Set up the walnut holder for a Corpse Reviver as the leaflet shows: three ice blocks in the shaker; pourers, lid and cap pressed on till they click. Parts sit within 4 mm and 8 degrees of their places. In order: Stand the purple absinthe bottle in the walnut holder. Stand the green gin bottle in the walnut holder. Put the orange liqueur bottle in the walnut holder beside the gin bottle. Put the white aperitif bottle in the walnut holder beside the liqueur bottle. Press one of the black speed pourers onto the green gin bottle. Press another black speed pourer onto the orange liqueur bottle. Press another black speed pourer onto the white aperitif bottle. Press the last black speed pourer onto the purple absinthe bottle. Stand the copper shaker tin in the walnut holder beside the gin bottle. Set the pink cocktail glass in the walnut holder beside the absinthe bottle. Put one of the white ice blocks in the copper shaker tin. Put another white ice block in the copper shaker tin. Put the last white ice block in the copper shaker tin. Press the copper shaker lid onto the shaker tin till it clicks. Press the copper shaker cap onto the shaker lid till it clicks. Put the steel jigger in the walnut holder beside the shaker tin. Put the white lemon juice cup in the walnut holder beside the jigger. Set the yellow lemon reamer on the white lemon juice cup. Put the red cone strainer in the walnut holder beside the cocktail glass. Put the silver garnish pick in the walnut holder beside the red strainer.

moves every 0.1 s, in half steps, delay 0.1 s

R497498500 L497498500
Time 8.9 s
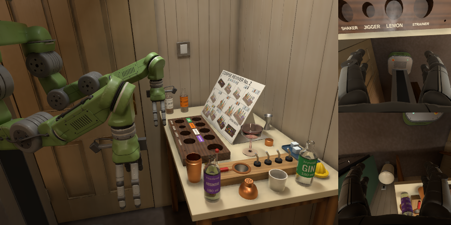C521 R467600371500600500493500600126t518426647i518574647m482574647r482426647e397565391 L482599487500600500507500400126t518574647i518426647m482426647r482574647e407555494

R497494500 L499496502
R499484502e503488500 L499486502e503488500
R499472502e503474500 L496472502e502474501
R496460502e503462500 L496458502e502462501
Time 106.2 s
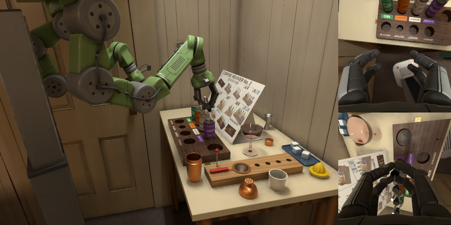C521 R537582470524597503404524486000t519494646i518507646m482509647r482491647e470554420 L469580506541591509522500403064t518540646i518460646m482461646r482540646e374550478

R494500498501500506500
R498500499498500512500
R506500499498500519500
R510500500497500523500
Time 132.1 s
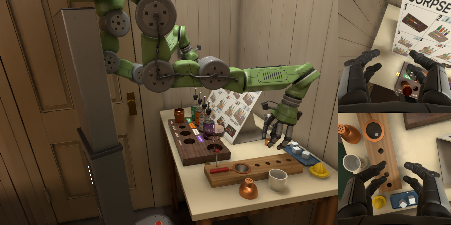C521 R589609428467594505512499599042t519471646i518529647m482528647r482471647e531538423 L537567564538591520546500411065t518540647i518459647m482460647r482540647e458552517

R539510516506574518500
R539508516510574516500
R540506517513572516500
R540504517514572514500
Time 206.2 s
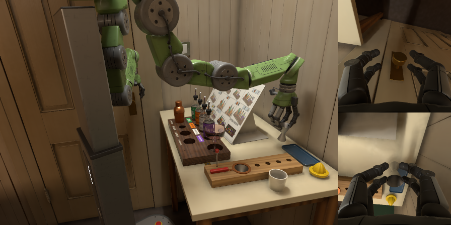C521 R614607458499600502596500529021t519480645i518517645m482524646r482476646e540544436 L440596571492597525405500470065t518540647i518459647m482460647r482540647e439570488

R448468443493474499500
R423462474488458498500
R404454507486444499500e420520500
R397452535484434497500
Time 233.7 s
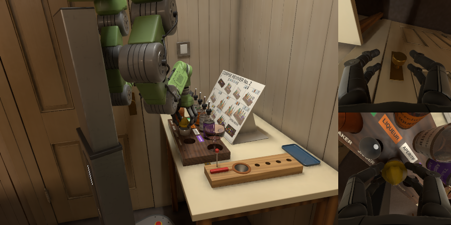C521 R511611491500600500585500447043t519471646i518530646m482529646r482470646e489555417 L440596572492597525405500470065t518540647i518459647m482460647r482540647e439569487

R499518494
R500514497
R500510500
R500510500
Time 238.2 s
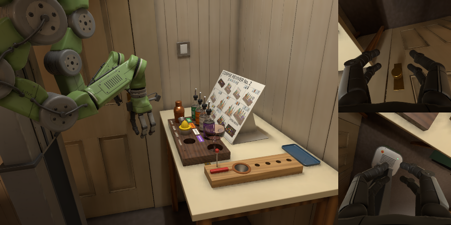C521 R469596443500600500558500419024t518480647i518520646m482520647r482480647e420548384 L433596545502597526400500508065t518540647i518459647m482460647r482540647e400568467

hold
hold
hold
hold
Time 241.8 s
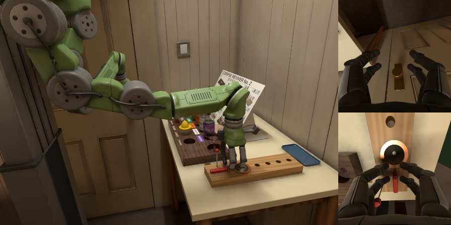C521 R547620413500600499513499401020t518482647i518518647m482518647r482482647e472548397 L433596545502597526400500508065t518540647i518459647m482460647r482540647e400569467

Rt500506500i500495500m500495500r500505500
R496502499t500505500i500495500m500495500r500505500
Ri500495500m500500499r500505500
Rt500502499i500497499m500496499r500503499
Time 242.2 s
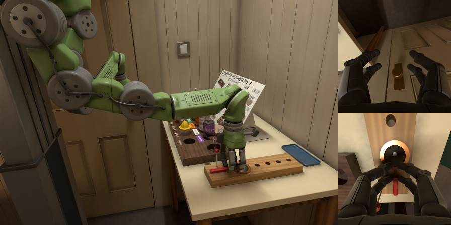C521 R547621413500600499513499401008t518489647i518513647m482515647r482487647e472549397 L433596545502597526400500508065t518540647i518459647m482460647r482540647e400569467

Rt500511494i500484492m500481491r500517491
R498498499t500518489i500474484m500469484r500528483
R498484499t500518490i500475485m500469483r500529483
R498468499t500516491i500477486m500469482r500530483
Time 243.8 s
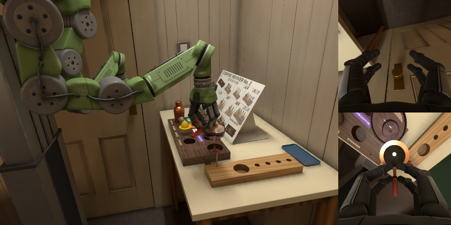C521 R524587432502600499583498444004t518490645i518510645m482513646r482487646e456544401 L433596545502597526400500508065t518540647i518459647m482460647r482540647e400568467

R450544591500422503500t500522487i500470480m500463476r500537476
R464562586502426501500t500515492i500479487m500468482r500532482
R474574580502436501500t500508496i500488494m500477489r500523489
R481572572502452501500t500501499i500497499m500486494r500514495
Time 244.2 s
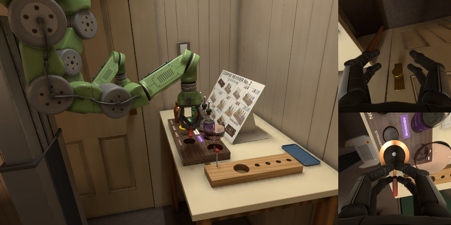C521 R514597451500600499600499496000t518495643i518505642m482512646r482489645e452550407 L433596545502597526400500508065t518540647i518459647m482460647r482540647e399567467

R489556552500472500500t500494502i500507503m500496499r500504499
R492536532501488498500t500494502i500508503m500497499r500504499
R494516513
R497504500t500505498i500494497m500486494r500514494
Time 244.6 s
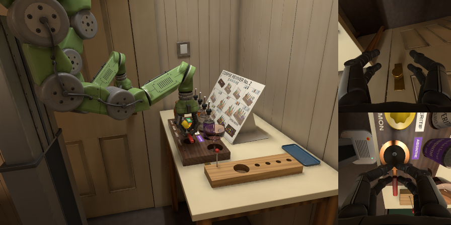C521 R512608461500600499599500515005t518489645i518511645m482514647r482487646e453554412 L433596545502597526400500508065t518540647i518459647m482460647r482540647e399567467

Rt500517491i500477487m500472485r500527485
Rt500524486i500467479m500462476r500537476
Rt500518489i500474483m500464477r500536477
Rt500511494i500484491m500472485r500527485
Rt501504498i500493497m500482492r500519492
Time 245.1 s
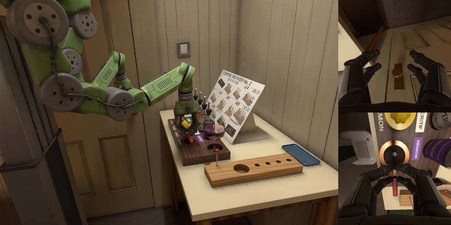C521 R512609461500600499599500515000t518495642i518505642m482512646r482488646e453555412 L433596545502597526400500508065t518540647i518459647m482460647r482540647e399568467

Rt500497501i500503502m500491497r500509497
Rt500493503i500508504m500497499r500503499
Rt500494502i500508503
Rt500503499i500496498m500487494r500513494
Rt500516492i500479488m500472485r500528485
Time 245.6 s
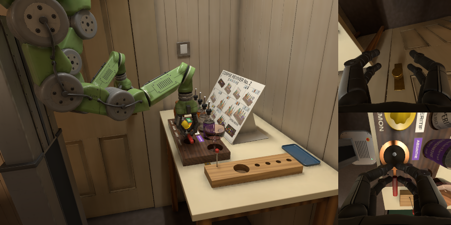C521 R512609461500600499599500514007t518488645i518512645m482513646r482487646e453555412 L433596545502597526400500508065t518540647i518459647m482460647r482540647e399567467

Rt500524486i500468479m500463476r500537476
Rt500518489i500475484m500465478r500535478
Rt500510495i500485492m500473486r500527486
Rt500503498i500494497m500482492r500518492
Rt500496501i500504502m500492497r500508497
Rt500493502i500509504m500497499r500503499
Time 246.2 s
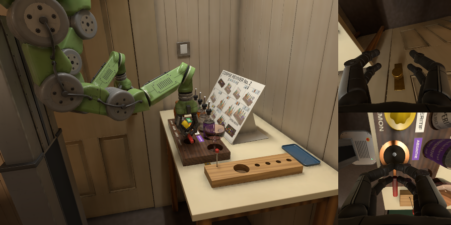C521 R512609461500600499599500514000t518494643i518505642m482512646r482488646e453555412 L433596545502597526400500508065t518540647i518459647m482460647r482540647e399567467

hold
Rt500501500i500499500m500490496r500510496
Rt500514494i500481490m500475488r500525488
R498500499t500524487i500467479m500463477r500537477
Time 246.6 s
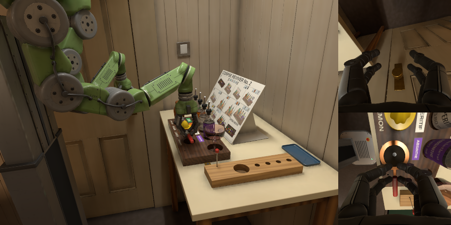C521 R512609461500600499599500514008t518488644i518512645m482513646r482487646e453555412 L433596545502597526400500508065t518540647i518459647m482460647r482540647e399567467

R500508497m500463477r500537477
R501518498500502500500t500512493i500483490m500472484r500528484
R505524497t500504498i500492497m500480491r500519491
R507528495t500498501i500502501m500490496r500510496
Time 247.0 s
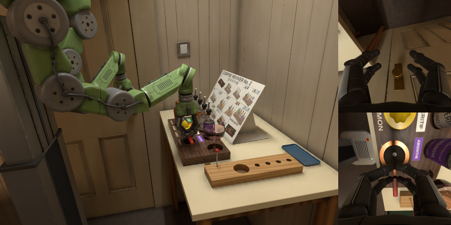C521 R513611461500600499599500514000t518495642i518505642m482512646r482489646e453555412 L433596545502597526400500508065t518540647i518459647m482460647r482540647e399567467

R507530495t500493503i500509504m500497499r500503499
R507530495
R505524497t500496502i500505503
R504520495t500510495i500486493m500480491r500519491
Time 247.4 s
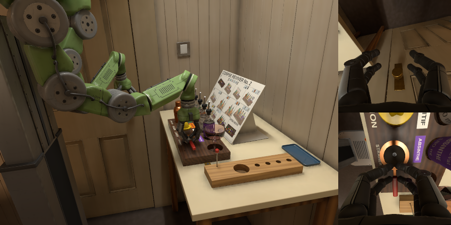C521 R514617460500600499599500514006t518489645i518511645m482514646r482487646e454557412 L433596545502597526400500508065t518540647i518459647m482460647r482540647e399567467

R503514497t500521489i500471483m500467482r500532482
R501508498t500524486i500468478m500463476r500537476
R500502500t500515492i500478487m500468481r500533481
R498500499t500508496i500487494m500476488r500524488
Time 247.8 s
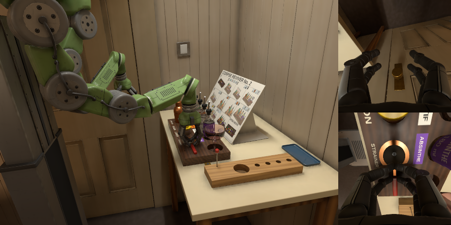C521 R515621460500600499599500514000t518495642i518505642m482512646r482488646e455557412 L433596545502597526400500508065t518540647i518459647m482460647r482540647e399567467

Rt500501499i500497499m500485494r500515494
Rt500494502i500507503m500495499r500505499
Rt500493502i500508503m500497499r500504499
hold
Rt500504498i500494497m500487494r500514494
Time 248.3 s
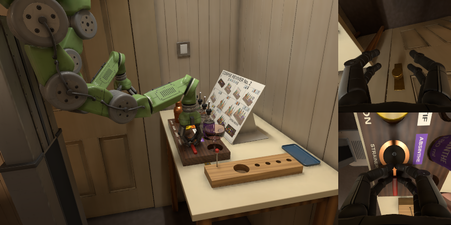C521 R515621460500600499599500514003t518490644i518509644m482513646r482487646e455557412 L433596545502597526400500508065t518540647i518459647m482460647r482540647e399567467

Rt500517492i500477487m500472485r500527485
Rt501524487i500467479m500463476r500537476
Rt500518490i500476484m500465478r500535478
Rt500510495i500485492m500473486r500527486
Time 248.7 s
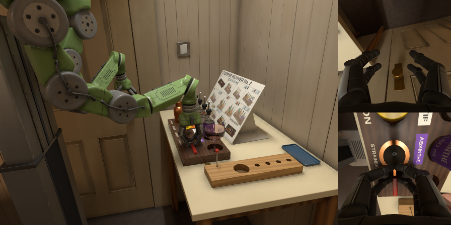C521 R515621460500600499599500514000t518494642i518505641m482512645r482488645e455557412 L433596545502597526400500508065t518540647i518459647m482460647r482540647e399568467

Rt500503498i500494497m500482492r500518492
Rt500496501i500504502m500492497r500508497
Rt500493502i500509503m500497499r500503499
Rt500493502i500510503m500498499r500502499
Rt500490503i500512504m500503500r500497500
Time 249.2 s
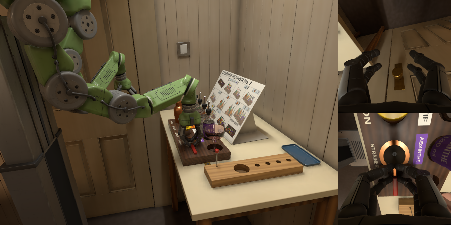C521 R515621460500600499599500514004t518490644i518510643m482513646r482487646e455557412 L433596545502597526400500508065t518540647i518459647m482460647r482540647e399567467

R498500499500502500500t500487503i500513503m500508501r500491501
Rt500488502i500512502m500510501r500489501
R498502499500502500500t500490501i500511501
Rt500493501i500508501r500495500
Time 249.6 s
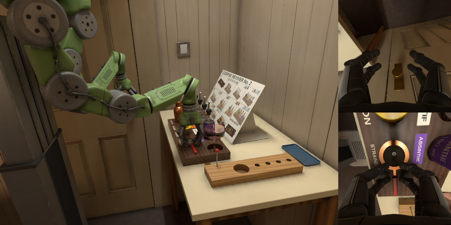C521 R515621460500600499599500513028t518478646i518521646m482521647r482479647e455557412 L433596545502597526400500508065t518540647i518459647m482460647r482540647e399567467

R497502497500502500500i500506501
hold
R498502496500502500500i500502500m500498499r500502499
R498502496500502500500t500504499i500494499m500492498r500508498
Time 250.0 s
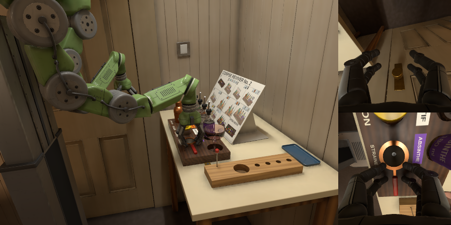C521 R515620460500600500599500512035t518474646i518525646m482524647r482476647e455557412 L433596545502597526400500508065t518540647i518459647m482460647r482540647e399568467

R494494498t500510497i500486496m500486495r500514495
R490476500500496500500t500514496i500480494m500482494r500519494
R485456490497492500500t500498501i500503501m500506502r500494502
R473448470493492499500
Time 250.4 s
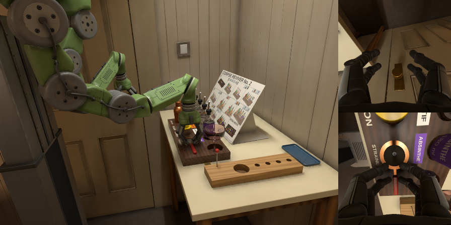C521 R514617460500600500599500513011t518485643i518512642m482510642r482491642e453557411 L433596545502597526400500508065t518540647i518459647m482460647r482540647e399568467

R470446448487492497500t500492503i500511504m500513504r500486504
R476444424481488498500t500498501
R500446408478486498500e486496476 Le500498500
R531452401477484497500
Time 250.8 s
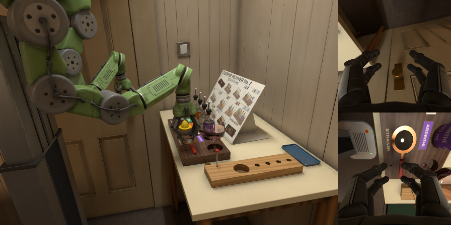C521 R510607450502600492598499519030t518477647i518522646m482522647r482477646e448556407 L433596545502597526400500508065t518540647i518459647m482460647r482540647e399567467

R557464404478486495500
R573472410483488496500
R581480416487492497500
R581486422
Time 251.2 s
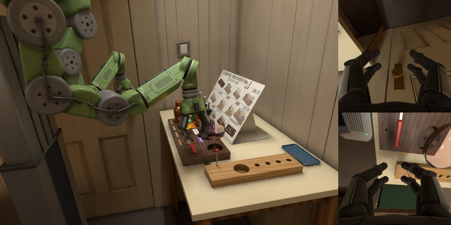C521 R520599430507597479596500529030t518477647i518523646m482523647r482477646e452555404 L433596545502597526400500508065t518540647i518459647m482460647r482540647e399567467

R567492436
R549494452
R528496471
hold
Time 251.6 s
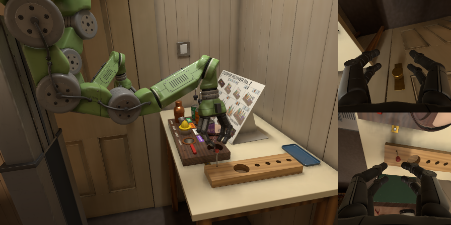C521 R535597417507597476595501531030t518477647i518523646m482523647r482477646e461553403 L433596545502597526400500508065t518540647i518459647m482460647r482540647e399567467

R500498497
hold
hold
R500502503
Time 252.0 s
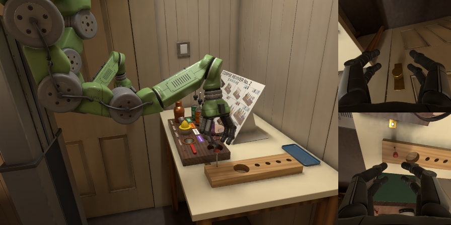C521 R536597415508597476595500531030t518477647i518523646m482523647r482477646e462553402 L433596545502597526400500508065t518540647i518459647m482460647r482540647e399567467

R501504506
R499514507498498499500
R499524504
R499532502
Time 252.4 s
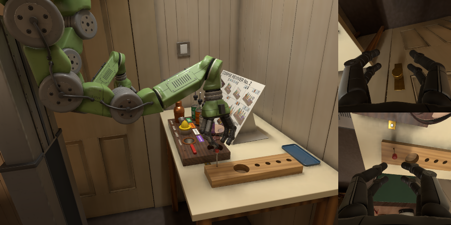C521 R537599416508597475595500531030t518477647i518523646m482523647r482477646e462554403 L433596545502597526400500508065t518540647i518459647m482460647r482540647e399567467

R497536500500500500500t500503500i500498500m500497500r500502500
R497530500t500505500i500496500m500495500r500504500
R498520499t500505500i500496500
R498510499t500505500i500496500m500495500r500504500
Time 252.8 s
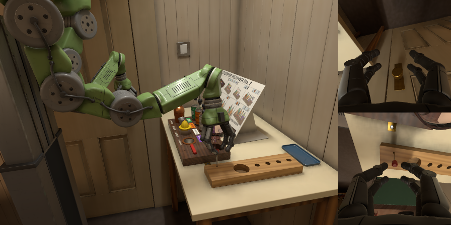C521 R537606417508596475595500532024t518480647i518521646m482520647r482479646e461556403 L433596545502597526400500508065t518540647i518459647m482460647r482540647e399567467

Rt500504500i500496500m500496500r500504500
Ri500496500r500504500
Rt500503499i500496499m500496499r500504499
Rt500505498i500494498m500493498r500506498
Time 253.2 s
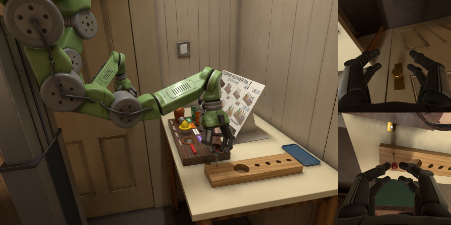C521 R537607417508596475595500532015t518485647i518516646m482515647r482483646e461556403 L433596545502597526400500508065t518540647i518459647m482460647r482540647e399567467

Rt500502500i500497500m500497500r500504500
Rt500501500i500498500m500498500r500502500
Rt500503499i500495498m500497499r500503499
Ri500495498
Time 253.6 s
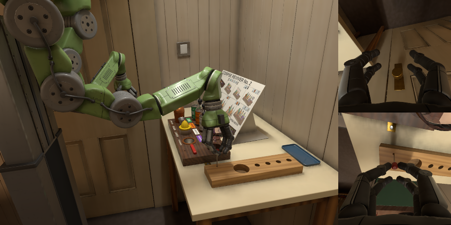C521 R537607417508596475595500532012t518486646i518514646m482512646r482487646e461556403 L433596545502597526400500508065t518540647i518459647m482460647r482540647e399567467

Rt500505499i500494498m500496499r500504499
Rm500497499
hold
R497498497i500494498
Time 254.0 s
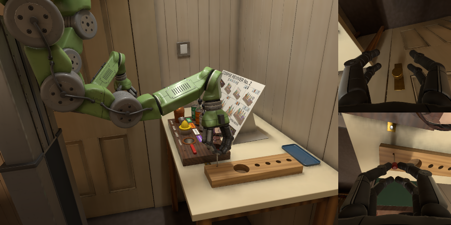C521 R537607417508596475595500532010t518488646i518514646m482507644r482491644e461556403 L433596545502597526400500508065t518540647i518459647m482460647r482540647e399567467

R497498495
R496496492
R496494492
R497492495
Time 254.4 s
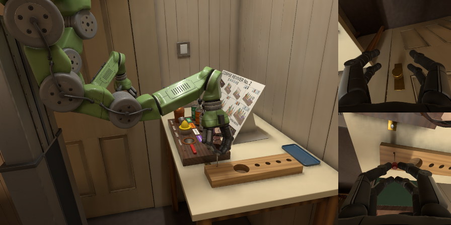C521 R536607416508596475595500532010t518488647i518514646m482507644r482491644e461557402 L433596545502597526400500508065t518540647i518459647m482460647r482540647e399567467

R498482496
R498468499
R497456500
R491450505500498500500
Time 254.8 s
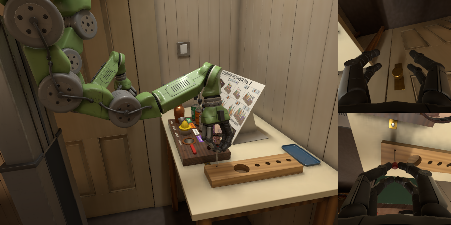C521 R536602415508596475595500532010t518488647i518514646m482507644r482491644e461555402 L433596545502597526400500508065t518540647i518459647m482460647r482540647e399567467

R470450525500488500500
R447454547500476500500
R425464571502464501500
R412478586502454501500
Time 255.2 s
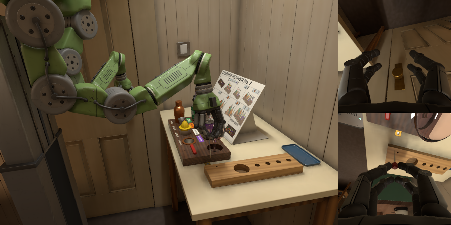C521 R529592422512597477590499543010t518488647i518514646m482507644r482491644e457553403 L433596545502597526400500508065t518540647i518459647m482460647r482540647e399567467

R414504590502450501500
R425526583502452501500
R446534564502466501500
R465530544502482501500
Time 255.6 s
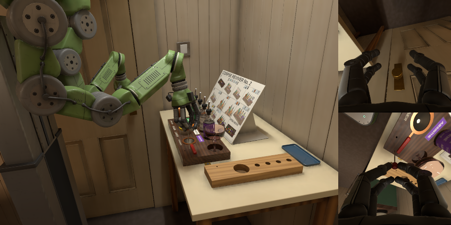C521 R511594442519597483569499573010t518488647i518514646m482507644r482491644e443557405 L433596545502597526400500508065t518540647i518459647m482460647r482540647e399567467

R484518523
R495506506
hold
hold
